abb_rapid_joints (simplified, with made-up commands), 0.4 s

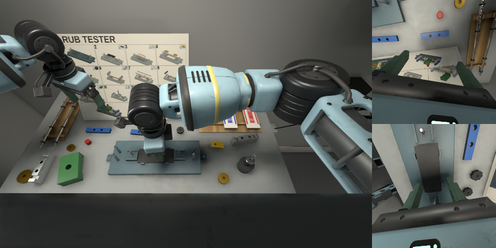R joints 106 0 -97 95 82 -84 0, 382 83 59, 0 0 -100, 99 11 0, 57. L joints 110 55 -89 97 -92 88 20, 519 328 120, 0 0 -100, 36 93 0, 110. Torso joints 435. Base. Head 0 56. Camera 169 1 514, 56 0 -83, 0 -100 0
T_ROB_R: MoveAbsJ [106.0,0.3,-96.7,95.5,81.7,-84.1,-0.2], v10, fine, tool0;
T_ROB_R: g_MoveTo 57.1;
T_ROB_L: MoveAbsJ [110.1,55.3,-89.0,96.7,-92.2,88.4,20.4], v10, fine, tool0;
T_ROB_L: g_MoveTo 110.0;
Set_torso [435.2];
Set_base [0.0,0.0,0.0];
Set_head [0.1,55.9];

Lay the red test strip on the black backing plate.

T_ROB_R: MoveAbsJ [109.6,12.4,-95.4,103.0,84.9,-84.6,-21.7], v300, fine, tool0;
T_ROB_L: MoveAbsJ [109.8,55.2,-89.2,96.6,-92.3,88.2,20.4], v10, fine, tool0;
Set_torso [436.7];
Set_base [-0.1,0.1,0.0];
Set_head [0.0,55.9];
